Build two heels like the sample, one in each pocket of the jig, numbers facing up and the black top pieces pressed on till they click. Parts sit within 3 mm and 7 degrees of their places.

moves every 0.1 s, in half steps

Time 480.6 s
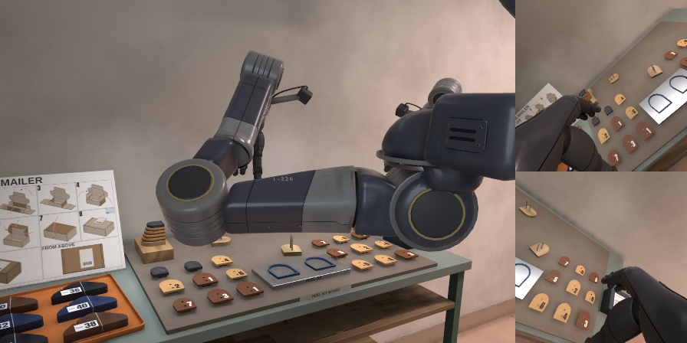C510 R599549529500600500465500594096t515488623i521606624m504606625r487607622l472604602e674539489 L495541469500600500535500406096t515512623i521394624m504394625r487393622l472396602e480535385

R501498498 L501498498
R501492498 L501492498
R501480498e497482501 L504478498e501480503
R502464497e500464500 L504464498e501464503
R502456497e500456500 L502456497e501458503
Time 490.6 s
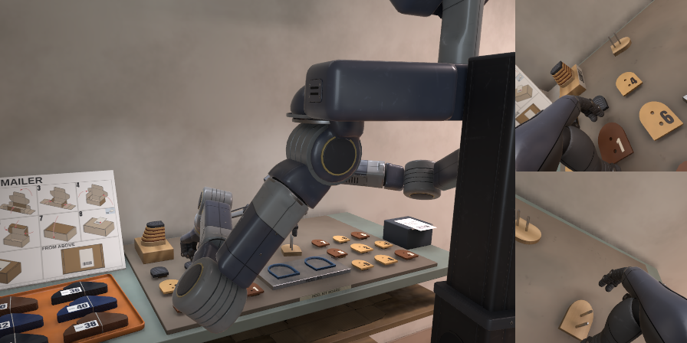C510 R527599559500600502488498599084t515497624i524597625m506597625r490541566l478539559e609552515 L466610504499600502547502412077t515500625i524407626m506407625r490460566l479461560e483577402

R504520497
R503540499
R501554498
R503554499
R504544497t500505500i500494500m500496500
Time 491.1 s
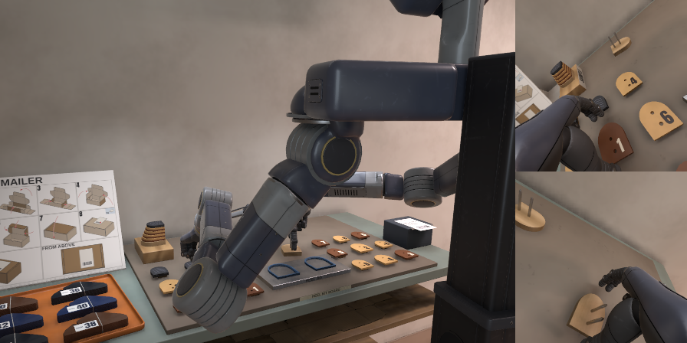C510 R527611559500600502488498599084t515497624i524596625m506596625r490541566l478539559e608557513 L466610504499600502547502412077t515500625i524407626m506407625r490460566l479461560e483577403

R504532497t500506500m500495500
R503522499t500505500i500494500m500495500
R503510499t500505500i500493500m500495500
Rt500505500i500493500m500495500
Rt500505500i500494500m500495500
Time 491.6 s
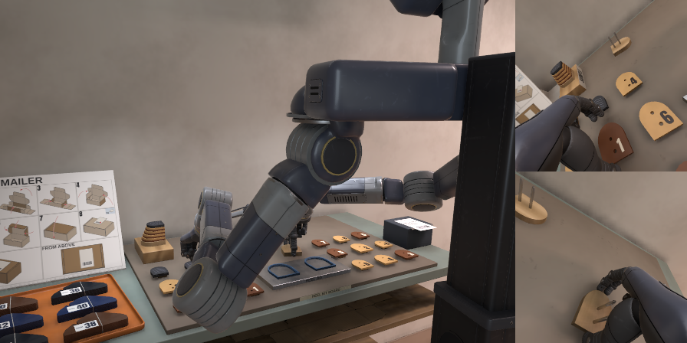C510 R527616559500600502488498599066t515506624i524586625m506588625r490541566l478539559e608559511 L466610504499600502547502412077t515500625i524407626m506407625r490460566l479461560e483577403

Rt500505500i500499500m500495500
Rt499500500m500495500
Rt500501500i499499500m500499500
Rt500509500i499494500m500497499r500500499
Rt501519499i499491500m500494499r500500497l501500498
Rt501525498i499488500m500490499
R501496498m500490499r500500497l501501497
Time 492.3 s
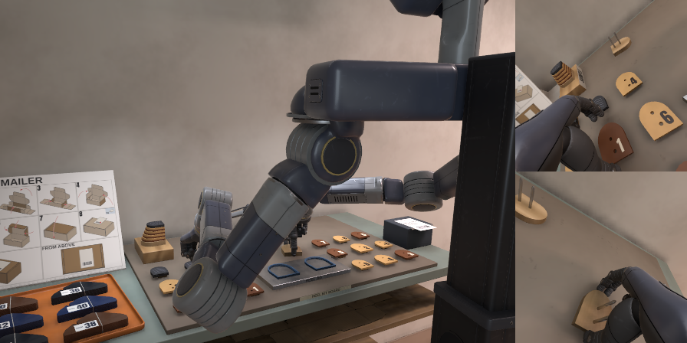C510 R527616559500600502488498599062t515508624i524585625m506585625r490541564l479539558e608559511 L466610504499600502547502412077t515500625i524407626m506407625r490460566l479461560e483577403

R502488496i499486499m500489498r500500497
R504474496r500500497l500500498
R511456483500498500500t502523497r500500497l500500498e518488513
R522448466500494500500e532490516
R534462446500482500500i499487499r500501497l500501498e553506511
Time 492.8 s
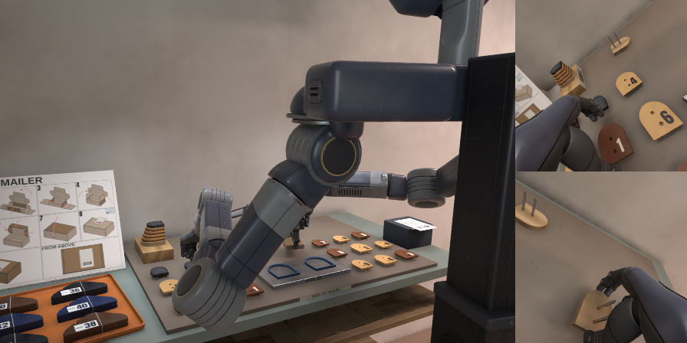C510 R529607555499600503485497599061t515508624i524584625m506584625r490540560l479540554e612557514 L466610504499600502547502412077t515500625i524407626m506407625r490460566l479461560e483577403

R542480429498472499500e568522503
R549494417498468499500e573530497
R549498411500470500500r499501498l500501498e574528490
R546500418500472500500e564524488
R537502431498476499500e551518488
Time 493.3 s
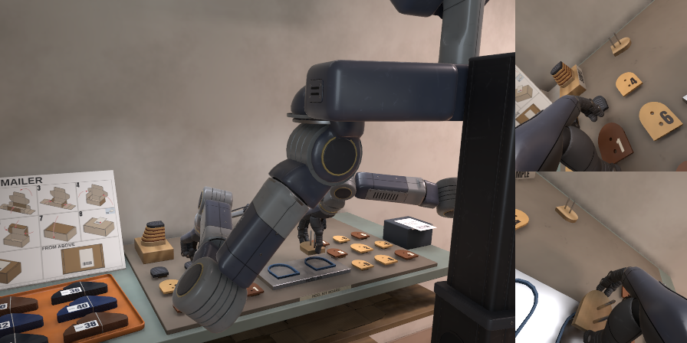C510 R541605535499600503460497592061t515508624i524584625m506584625r490542556l478541551e631564512 L467610504499600502547502412077t515500625i524407626m506407625r490460566l479461560e482577403

R524510456498486499500
R513516478498494499500
R504512491
R502504496
hold
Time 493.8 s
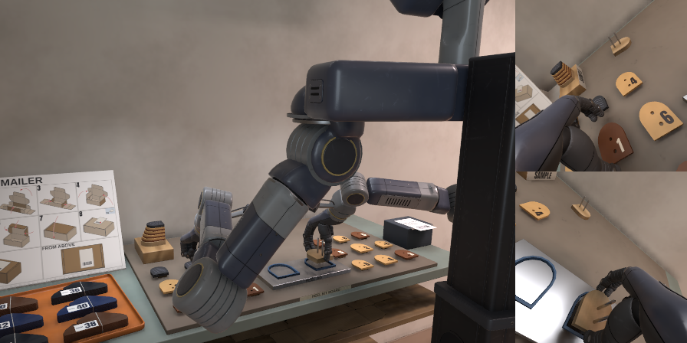C510 R544608529499600502454498589061t515508624i524584625m506584625r490542556l478541551e636567510 L466610504499600502547502412077t515500625i524407626m506407625r490460566l479461560e482577403

hold
R504502500499504502500t503523498r500501500 L504508497500502500500
R504504502500506504500 L501520498t500497500i500503500m500504500
R504508502501506503500 L501524498i500504500m500505500
R503510499 L503522499t500497500i500504500m500505500
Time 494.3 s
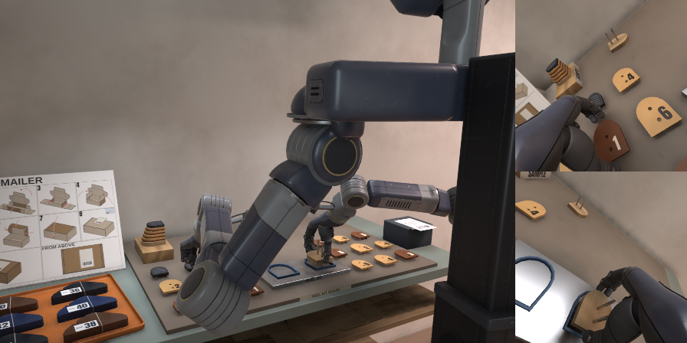C510 R544609529498600502457497590061t516508624i524584625m506584625r490543556l478541551e636568509 L466615503499600501546502411071t515497625i524410626m506411625r490460566l479461560e484578402

R501510498 L503514499t500497500i500504500m500505500
R501508498 Lt500497500i500504500m500505500
R503506499 Lt500497500i500504500m500505500
R503506499t501518498i499490499m500492499 Lt500497500i500504500m500505500
R503504499t500506500i500497500m500497500 Lt500496500i500505500m500505500
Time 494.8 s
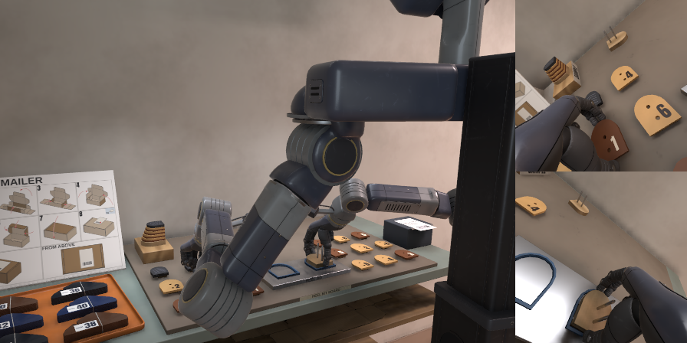C510 R544612529498600502457497590062t516508624i524584625m506584625r490543556l478541551e636569509 L466616503499600502546502411062t515494625i524416626m506417625r490460566l479461560e485579402

Rt500499500i500501500m500501500 Lt500501500i500505500m500499500
R503500499t500498500i500502500m500502500 Lt500497500i500501500m500502500
Rt501500500i500501500m500501500 L503496499t500488500i499504500m500505499r500500498l500500498
R503498499t500499500i500502500m500502500 L503486499t501478499i499508499m500510498r500500497
R501492498t500494500i500506500m500507500r500499501l500499501 L503470499t501477498i499510499m500511498r500500497l501500497
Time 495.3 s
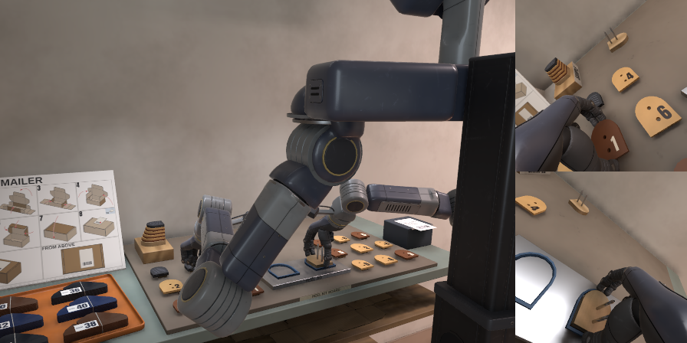C510 R544612529498600502457497590067t516505624i525587625m506587625r490543556l478541551e636569508 L466614504499600502546502411059t515493625i524418625m506418625r490460564l479461558e484579402

R501476498t499489500i500509500m500509500r500498504l501498503 L513448502t501477498i499511499m500512498r500500497
R504460500t499493500i499507500m500507500l501498505e500482513 L530432506r500500497l501499497e472484520
R515442510t500498500r500499507e509474518 L558438514i499511499r500500497e474490534
R530434524t500504500i499497500m500498500r500499507l500500506e522472518 L585456523r500500497l500500498e485504548
R554462543500498500500t500505500i500497500m500497500l500500504e549482505 L602474529r500500497l500500498e494514560
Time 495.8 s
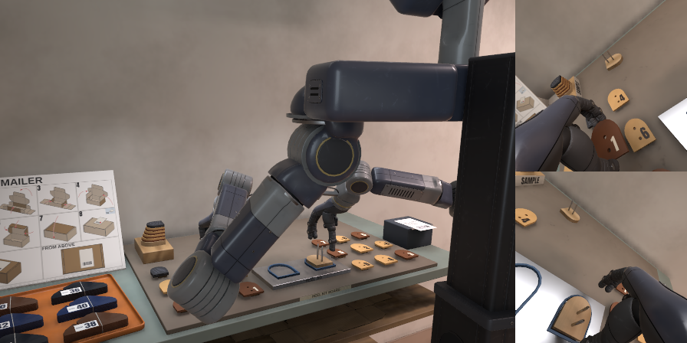C510 R548599533497600502457497590080t515499625i523593625m506594625r490540565l479539558e638564512 L480600508499600502546502411059t515492625i524418625m506419625r490460560l479460554e479577409

R572498561t500505501m500497500r500500501l500500502e571496489 L607486532e502516568
R580520567500498500500t500501500m500499500r500501500e575502480 L608494530r500499498l500499498e505516574
R580528567500498500500t500506500i500496500m500496500r500500499e571502475 L608494530e509514581
R580530567501498498500t500513500i500493501m500493500r500500497l501500497 L606494529e514510588
R578528568501498498500t500498500i500501500m500501500r500500501l501500500 L606494529t502478498r499499499l500499499e519506592
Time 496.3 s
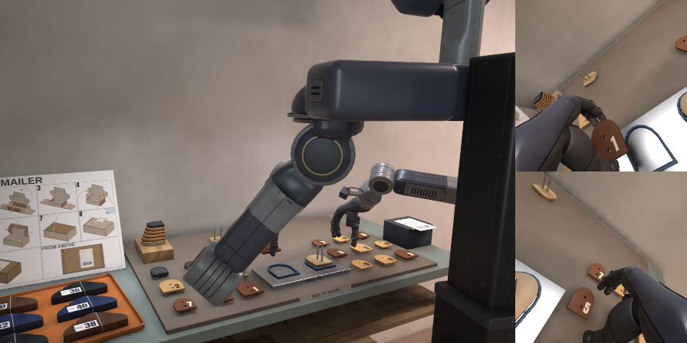C510 R570605552498600502455498589063t515510625i524588626m506588625r490540564l479539558e657564507 L509598516499600502546502411059t515492625i524418625m506419625r491459557l479459552e481580430

R575528565r500500501l500500501 L606494529e523502597
R569524559500498500500t500492499r500500502l500500502 L604494530e529498598
R551518541 L597494526r500499499e534494589
R532510525 L585496523e536492576
R513504509 L560496514e527492554
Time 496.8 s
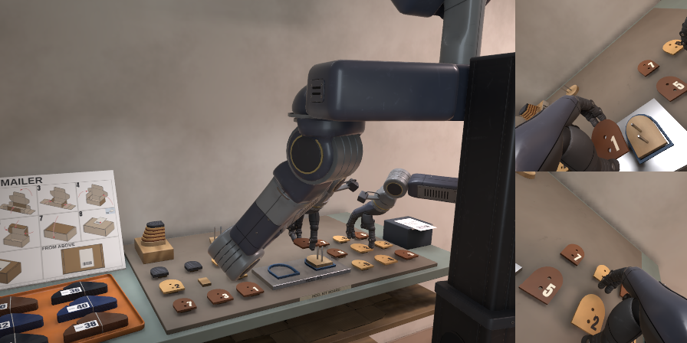C510 R584611564498600502454498589076t515501624i524592625m506592625r490540566l479539560e666563502 L535597524499600501546502411059t516493625i524418625m506419625r490458556l478458551e490580454

L536496509
R497498496501500498500 L516498504501500498500
hold
hold
hold
hold
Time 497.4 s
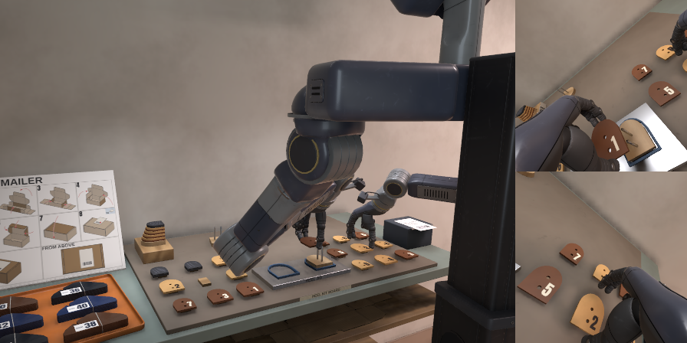C510 R583610564499600502454498589076t515501624i524592625m506592625r490540566l479539560e666562503 L538597525499600502546502411059t516493625i524418625m506419625r490458556l478458551e492579459

hold
hold
L499500497
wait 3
R498510499 L509498504500502500500
R498520499t500506500i500496500m500496500 L521500513499506502500
R499524497m500495500 L526502515
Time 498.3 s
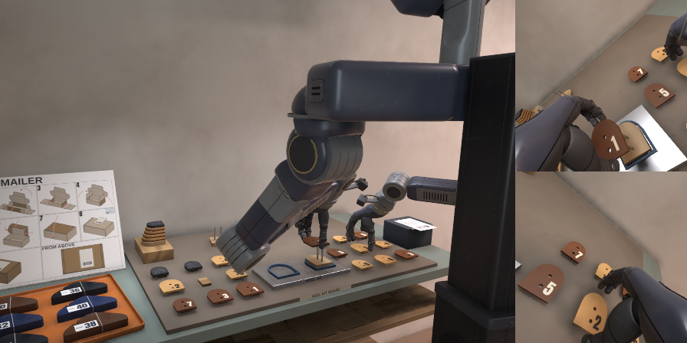C510 R583613564499600502454498589071t515504624i524590625m506590625r490540566l479539560e666563502 L541598527499600501544502410059t516493625i524418625m506419625r490458556l478458551e493578460

R501522498t500506500i500495500m500495500 L524502514
R501514498t500505500i500495500m500495500 L516502508
Rt500505500i500495500m500495500 L507504504
Rt500505500i500495500m500495500 L503506499
Rt500501500i500499500m500499500 L501506498
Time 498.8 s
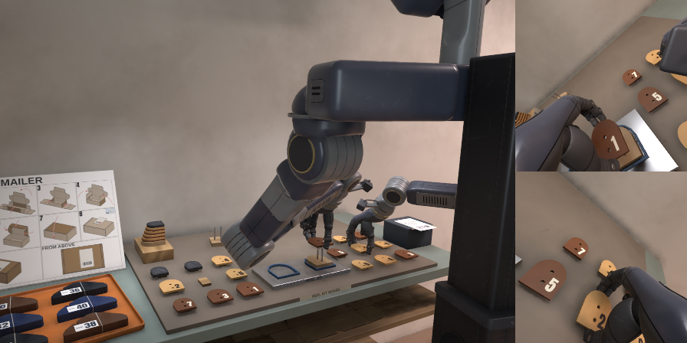C510 R583616564499600502454498589060t515509624i524584625m506584626r490540566l479539560e665565501 L544599529498600501544502410059t516493625i524418625m506419625r490458556l478458551e496578463

Rt500509500i500497500m500497499r500500499l500500499 L499508497
Rt501518499i499493500m500493499r500500497l500500497 L499510497t500478498r500499500
Rt501524497i499490499m500490498l501500497 L501518498
Rt501522497i499489499r500500497 L501526498e496506489
Rt501522497i499488499m500488498r500500497l501501498 L499534497e496508485
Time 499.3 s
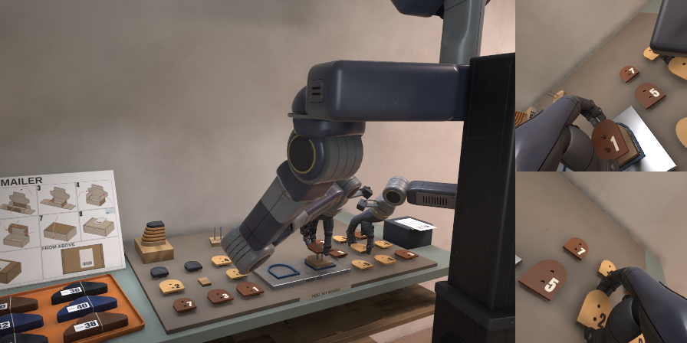C510 R583616564499600502454498589057t515512624i524584625m506584625r490540563l479539556e665565501 L544604529498600501544502410059t515493625i524418625m506419626r490457556l478458551e496579461

Rr500500497l501500498 L498538499t501483498i499508499m500508498e498510481
Rr500500497l500500498 L499532497t500494500i500503500m500503500
Rr500500497l500500498 L499522497t500501500i500499500m500499500
L499512497t500502500i500498500m500498500
Rr500501498l500501498 L501502498t500503500i500496500m500497500
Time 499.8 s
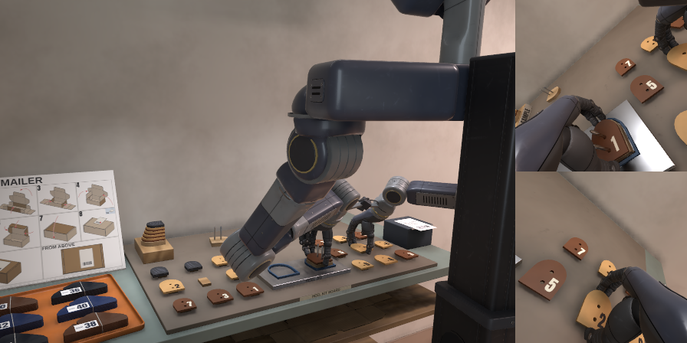C510 R583616564499600502454498589057t515512625i524584625m506583625r490540559l479540553e665565501 L544611529498600501544502410064t515495625i524416625m506417626r490457556l478458551e496581458

L501496498t500504500i500496500m500496500
L501492498t500506500i500492500m500490500r500501502l500501501
Rt502522496r500501499l500501499 L499478497t500502500m500492500r500502506l501502505
R499496497 L496460500r500501504l500501504
R499486497 L482440509l500501502
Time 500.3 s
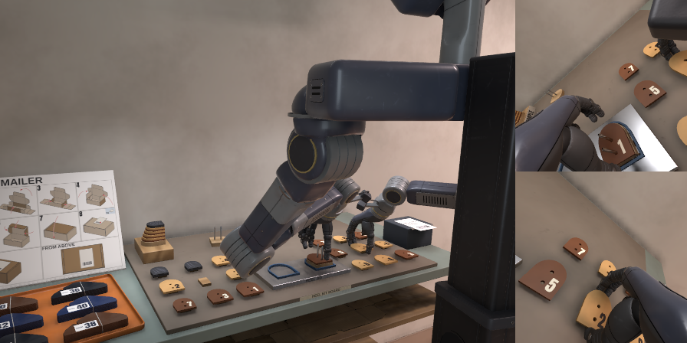C510 R583616564499600502454498589057t515512624i524584625m506583625r490541557l478541551e665565501 L543605529499600501544502410077t515499625i524408625m506407626r490459561l478460555e496580459

R499474497t502522497r499501499 L468432520t500501500r500501505l500501505e478468529
R493454492 L442450536500504500500t500494500i499503500m500503499l501501504
R484436483 L419478549500508500500t500498500i500501500m500501500
R464436464e488480523 L410496553500508500500t500492500i500504500m500504499
R446448443e473486527 L410502555501508498500t500502500i500499500m500499500
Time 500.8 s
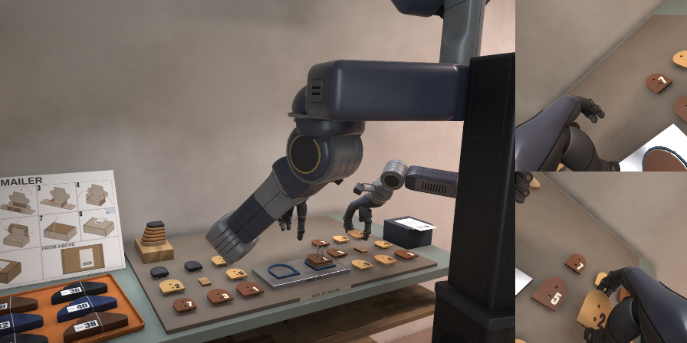C510 R578602558499600502454498589057t516511624i524584625m506583625r490542556l478541551e665561505 L525596541499600501539501408068t515494625i524411625m506410625r490460566l479461559e488574461

R434468431e461496525 L410504555503508499500i500499500
R428484426500502500500e448504523 L410504555502506501500
R426492425e440508521 L411502556502506501500
R430492426e436506521 L411504556503508499500
R435492434e437504518 L410504555503506499500
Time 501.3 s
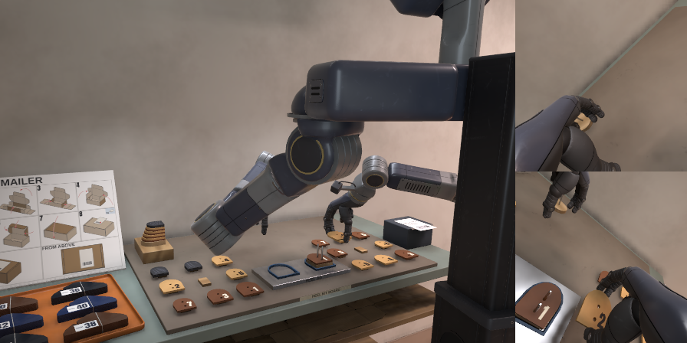C510 R559598539499600502455498589057t516511624i524584625m506583625r490542556l478541551e651562511 L500598557499600501532502405074t515498625i524409625m506408625r490460566l479461559e480568460

R446492443e442502513 L412504554502506501500
R463494459e457500510 L414502555502508501500
R478496473e472500506 L414502555502506501500
R491498487 L419502553502506501500
L429502547502506501500
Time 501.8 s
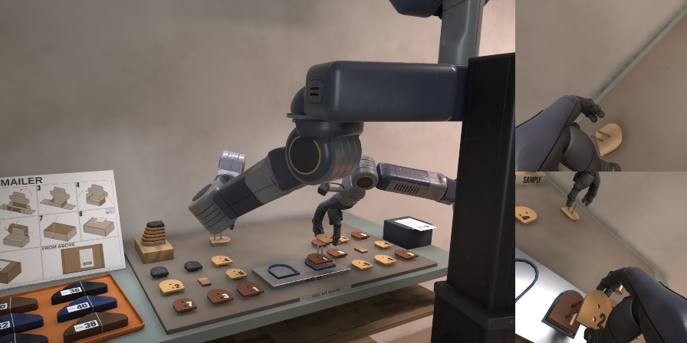C510 R551597531499600502455498589057t516511624i524584625m506583625r490542556l478541551e641562513 L476599572500600502527502404074t515498625i524409625m506408625r490460566l479461559e478559467

L449502535502504501500
L470502520
L489500508
hold
R501498498500502500500 L504498497
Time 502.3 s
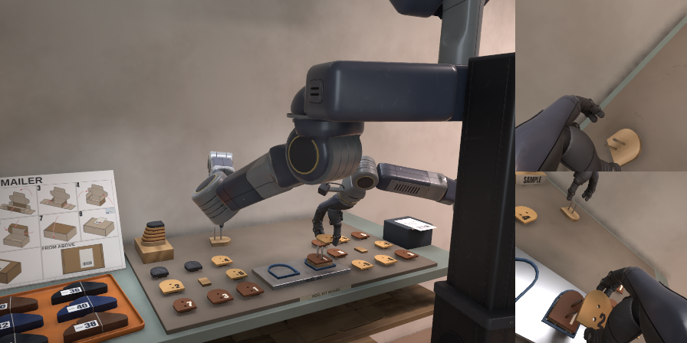C510 R551597531499600502455498589057t516511624i524584625m506583625r490542556l478541551e641562513 L470599577500600502525502403074t515498625i524409625m506408625r490460566l479461559e479555472

hold
hold
hold
hold
R504498500 L504498497
hold
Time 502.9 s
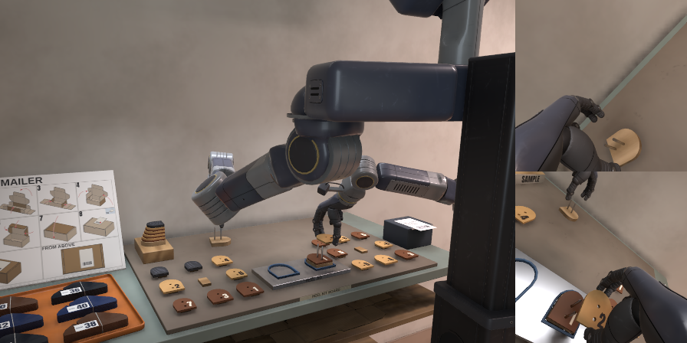C510 R551597532499600502456498590057t516511624i524584625m506583625r490542556l478541551e641562513 L470599577499600502525502403074t515498625i524409625m506408625r490460566l479461559e479555471

L504498497
hold
hold
R490500493 L501508498
R479502487499500502500 L501520498
R475502483 L501538498
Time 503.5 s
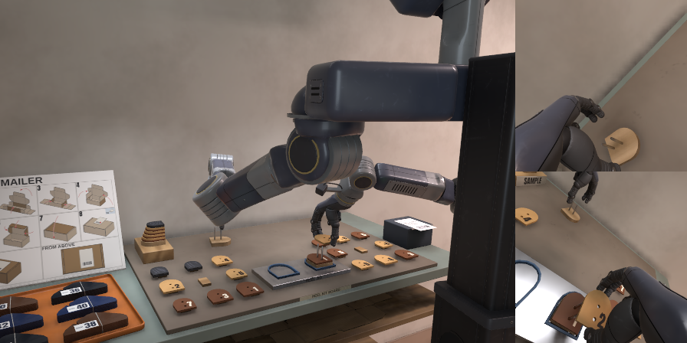C510 R549598530499600502456498590057t516511624i524584625m506583625r490542556l478541551e639562513 L470602576499600502525502403074t515498625i524409625m506408625r490460566l479461559e480556471

R477502484 L501550498
R485502490 L502552496
R494504495 L502544496t500497500i500504500m500504500
R499506497 L504532497t500496500i500505500m500505500
R502508496 L503522499t500496500i500505500m500505500
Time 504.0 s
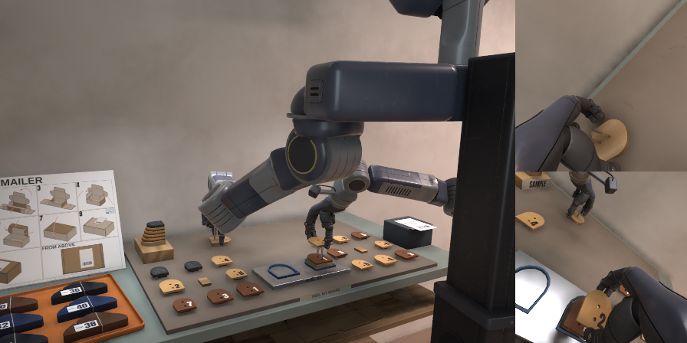C510 R545599528499600502456498590057t516511624i524584625m506583625r490542556l478541551e635563513 L470614576499600502525502403069t515496625i524412625m506412625r490460566l479461559e483560472

R502508496 L503510499t500496500i500505500m500505500
R501510498 Lt500496500i500505500m500505500
R501516498e503500499 Lt500496500i500505500m500505500
R503522499 Lt500496500i500505500m500505500
R503530499500500500500 Lt500496500i500505500m500505500
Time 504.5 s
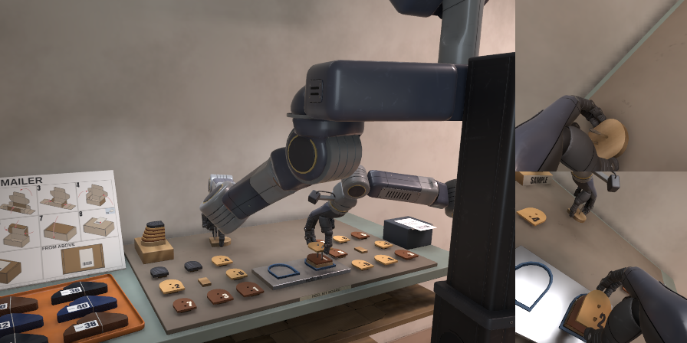C510 R545603528499600502455498590057t516511624i524584625m506583625r490542556l478541551e635564512 L470616577499600502525502403056t515491625i524419625m506419625r490460566l479461559e484560472

R503534499t500517498i499491500m500492499r500501499 Lt500501500i500499500m500505500
R501528498t500506500i500497500m500497500r500501500 Lt500495500i500502500m500501500
R501518498t500499500i500501500m500501500r500499500 Lt501486499i499506499m500504499r500500498l500499498
R503508499t500498500i500502500m500502500r500499500 Lt501477497i499510499m500508498r500500497l500500497
R503502499t500497500i500504500m500503500 L502496496t501478497i499511499m500510498l501500497
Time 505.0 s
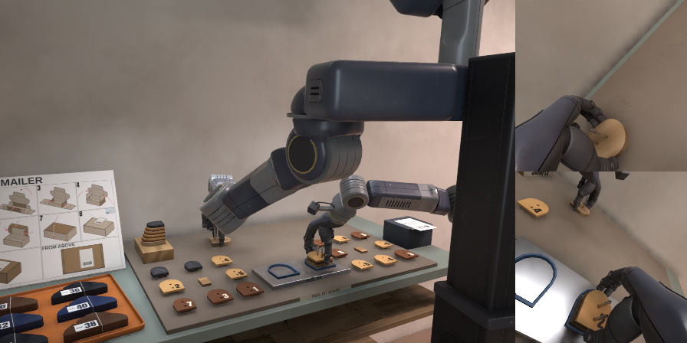C510 R545609528499600501456498590061t515509624i524585625m506585625r490542556l478541551e636567510 L470616576499600502525502403053t515489625i524420625m506421625r490460564l479461557e484560472

R503498499t500496500i500504500m500504500 L502484496t501477496i499513498m500512497r500500497l501500498
R501492498t500493500i500507500m500507500r500500503l500500503 L505470494r500500497l501499498e487488498
R504476497i500503500m500504500r500499504l500499503 L515454483l500500498
R505462498t500497500r500499507l501498506 L524446470500498500500r500500497l500500498
R522448505e515476514 L522460469500484500500
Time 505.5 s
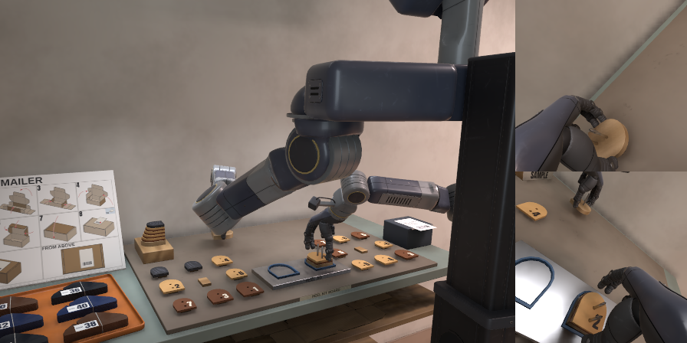C510 R545605528499600501456498590074t515502624i524591626m506591625r490541561l478540555e636566511 L472607573499600503526503404053t515489624i524421625m506421625r491460560l479460554e480560468

R543442513r500500504l500500503 L520482474498470499500r500499497l500499498
R571466523r500500502l500500502 L524494474498464499500
R591498528r500500502e590504478 L530496468500462500500
R599516530500498500500e598506466 L534498459500462500500r499499499l500499499
R597520529e596506456 L534498454500464500500
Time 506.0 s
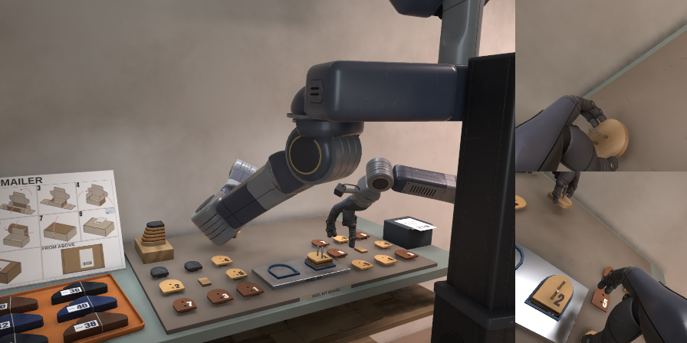C510 R564599535499600502455498589074t515502624i524591626m506591625r490540566l478539559e655564508 L479605565499600502556503417053t515489624i524421625m506421625r490459557l479459552e480565464

R597520529e590502449 L535498453497464501500
R597520531e583496446 L535500453497462501500r500498499
R597520531e575494444 L536500455500462500500
R597520531e571490444 L537500454498464499500
R597520531e564484445 L537500454498464499500
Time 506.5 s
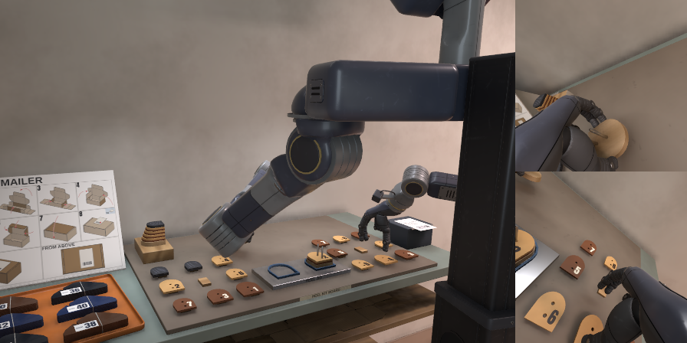C510 R590605543499600502455498589074t515502624i524591626m506591625r490540566l478539559e677563493 L488605553498600502581503441053t515489624i524421625m506421625r490457556l478459551e485571462

R597520531501498498500e556480447 L535500453498464499500
R589518527e548480453 L534500454498464499500
R580516524500500500500e537480463 L534500454498462499500
R558512518e524484474 L537500454498462499500
R537508512 L533500456497466501500
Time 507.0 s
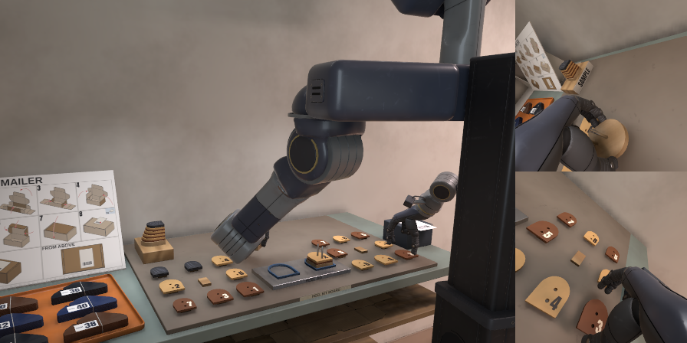C510 R613610551499600502454498589074t515502624i524591626m506591625r490540566l478539559e689558480 L498605540498600501596502472053t515489624i524421625m506421625r490457556l478459551e491574464

R516502504 L523500467497474501500
L515500479498484499500
L511500483498488499500
L510500485500490500500e501496507
L521494497504494497500e468458524
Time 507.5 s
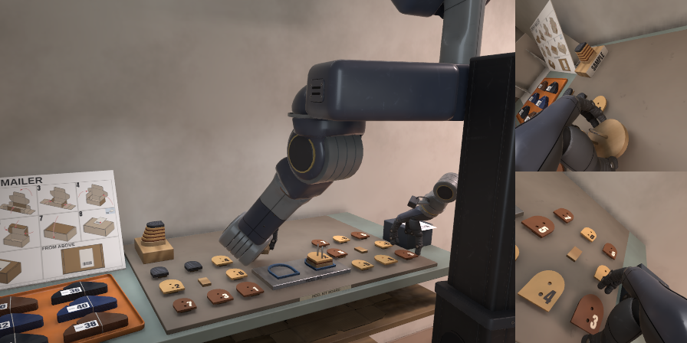C510 R615611552499600502454498589074t515502624i524591626m506591625r490540566l478539559e690557480 L503605534498600500599502489053t515489624i524421625m506421625r490457556l478459551e494576465

L521494495504492497500e427400544
L508500471497480501500e431390544
L511504452496468500500e460404540
L527500451496464498500e483412543
L533498452498462499500e499422542
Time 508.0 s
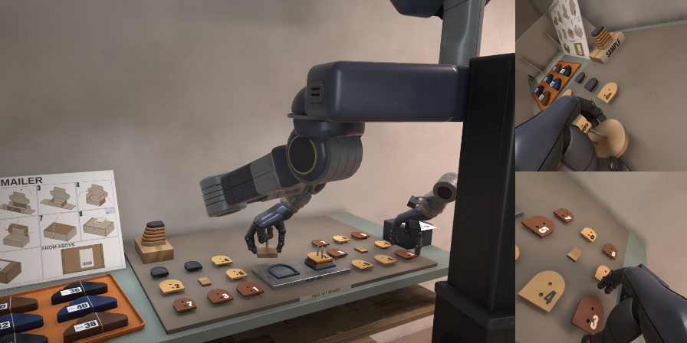C510 R615611552499600502454498589074t515502624i524591626m506591625r490540566l478539559e690558480 L508605527498600500599502510053t515489624i524421625m506421625r490457556l478459551e481551476

L535498453498462499500e507436535
L535498453499464497500e511452528
L531498457499466497500e513466522
L523500467498468499500e513478518
L518504478498476499500e512488513
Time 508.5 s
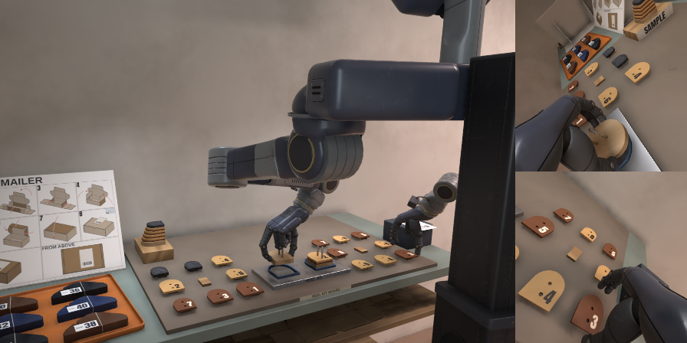C510 R615611552499600502454498589074t515502624i524591626m506591625r490540566l478539559e690557480 L516605516497600500591502542053t515489624i524421625m506421625r490457556l478459551e484540483

L513512482e507494508
L508514488e504496504
hold
hold
L499500497
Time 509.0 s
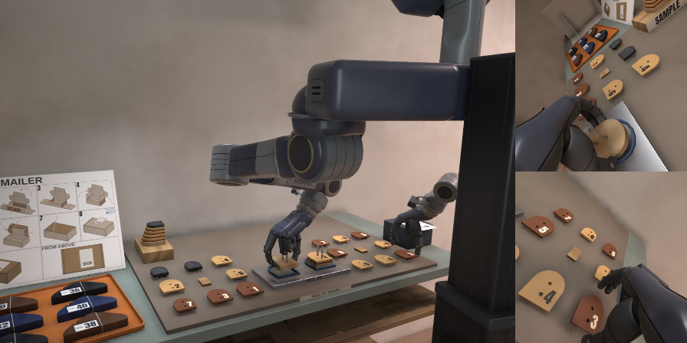C510 R615611552499600502454498589074t515502624i524591626m506591625r490540566l478539559e690557480 L518608514498600499589502546053t515489624i524421625m506421625r490457556l478459551e485539484

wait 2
Lt502477497
R497498496 L496500498
hold
L497498496500498500500
L499498497
hold
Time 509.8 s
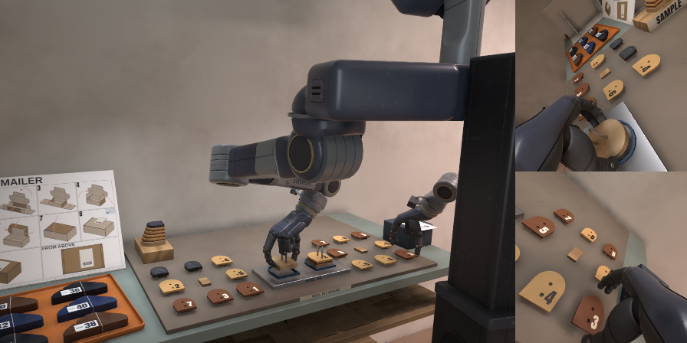C510 R614610551499600502454498589074t515502624i524591626m506591625r490540566l478539559e690557480 L518608514498600499589502546053t515489624i524421625m506421625r490457556l478459551e485539484

R498502499
R498510499 L499502497502502501500e501494503
R499520497t500504500i500496500m500496500 L497506496e502486505
R501524498t500505500m500495500 L497508496501500503500e504486506
R500520500t500505500i500496500m500495500 L497510496e507488508
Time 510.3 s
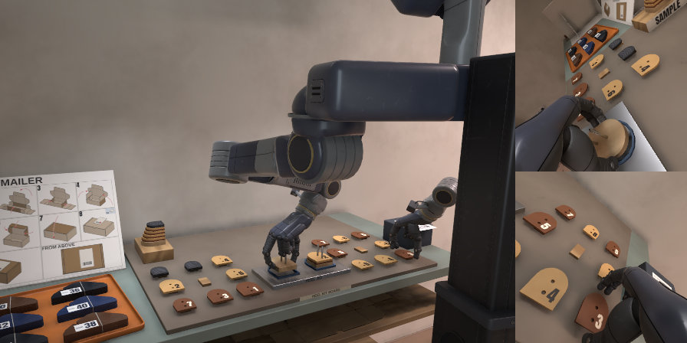C510 R614614552499600502454498589068t515505624i524588626m506588625r490540566l478539559e689559479 L518609514497600500589503546053t515489624i524421625m506421625r490457556l478459551e485537484

R499512497t500505500i500496500m500495500 L499510497500500500500e503492504
R499504497t500504500i500495500m500495500 L498508499e504494504
Rt500504500i500495500m500495500 L499508497e504494504
Rt500504500i500495500m500495500 L499506497t501482498i499509499m500508498
Rt500499500i500495500m500500499 L501504498t500494500i500503500m500503500
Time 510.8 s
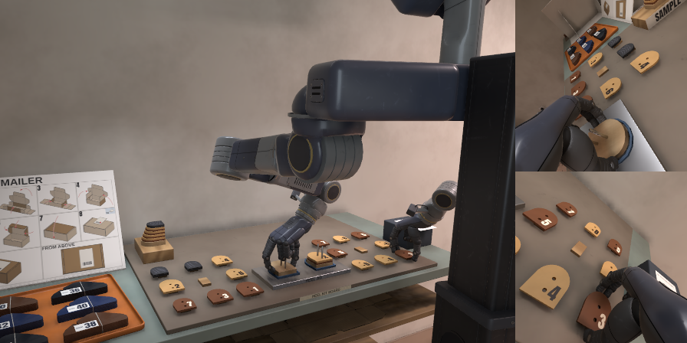C510 R614616552499600502454498589058t515509624i524582626m506582626r490540566l478539559e689560479 L517612514497600499589503546053t515489624i524421625m506421625r490457556l478459551e486535485

Rt500505500i499498500m500498499 Lt500501500i500499500m500499500
Rt500515499i499496500m500494499r500500498l500500498 Lt500502500i500498500m500498500
Rt501523497i499492499m500490498r500500497l501500497 Lt500501500i500499500m500499500
Rt501523497i499490499m500489498r500500497 Lt500501500i500498500m500498500
Rt501523497i499488499m500487498r500500497l501501498 L499494497t500506500i500493500m500492500r500501501l500501501
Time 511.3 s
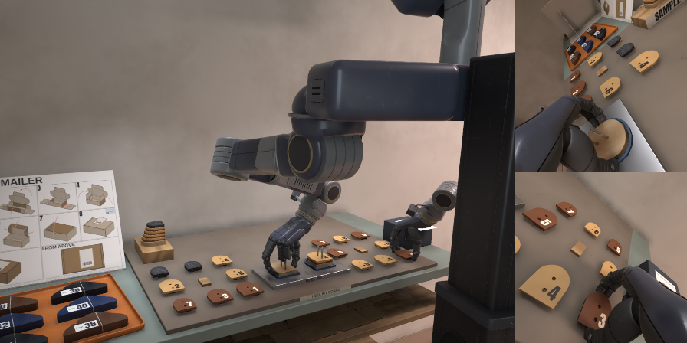C510 R614616552499600502454498589055t515511624i524581626m506582625r490540563l479539557e689560479 L518612514497600500589503546058t515492624i524419625m506419625r490457556l478459551e486536485

Rr500500497l501500498 L499478497t500512500i500488500m500487500r500501502l500501504e500478504
Rl500500498 L497460496t500509500m500490500r500502506l500501503e496456504
Rr500500497l500500498 L490444488t500503500r500501504l501501506e487448498
R499496497 L483438480500502500500r500503504
R499488497r500501497l500501498 L483456480500514500500t500498500r500502503l501501504e479458487
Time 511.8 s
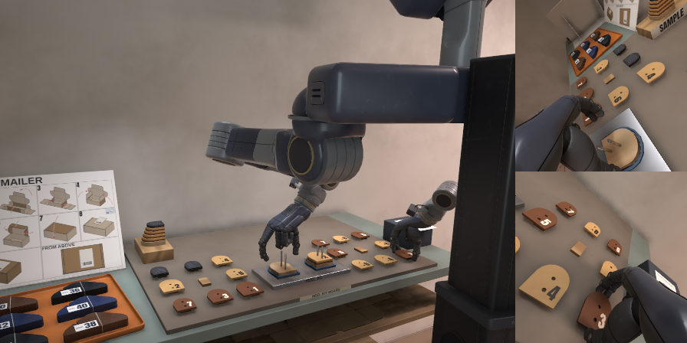C510 R615616552499600502454498589055t515511624i524581626m506581625r490540559l479540553e689561479 L516601512497600500589503545079t515501624i524407625m506407625r490460562l479461558e483526485

R497474496e498492504 L488482485500526500500r500501503e492458494
R491454496e504478513 L490498488500534500500l500500501e494468495
R481440493r500501499l500501499e503472526 L490502488498536499500e491480491
R456438485e489482539 L487502487498536499500r500499501e487484487
R428448475e472498551 L486504484500536500500r500499501e483484485
